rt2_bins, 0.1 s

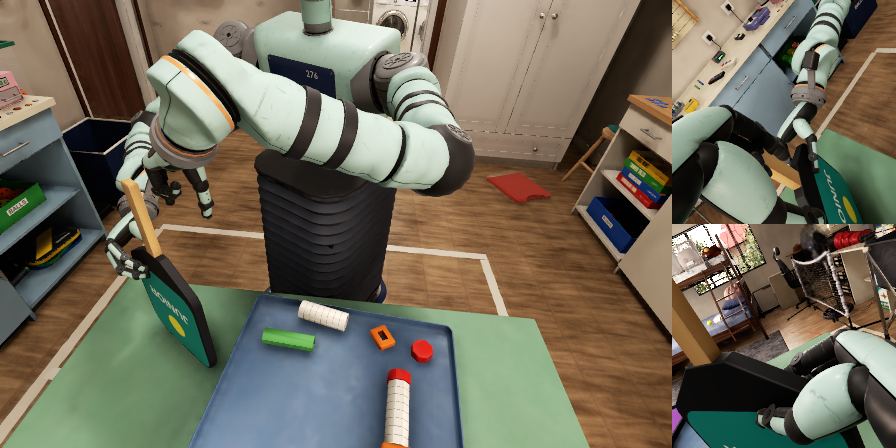R 589 67 186, 5 94 -34, 100 -5 0, 8, tips 13 28 105, 18 48 105, 2 49 105. L 550 154 322, -11 -2 -99, -19 98 0, 32, tips 13 -9 105, 13 -70 106, 5 -37 63. Base. Camera 756 525 599, -66 -43 -62, -57 82 5

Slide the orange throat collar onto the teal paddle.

0 128 128 128 128 128 128 255 128 128 128 128 128 128 128 128 128 119 139 116 127 133 138 153 128 128 128 128 128 128 128 128 128 128 128 128
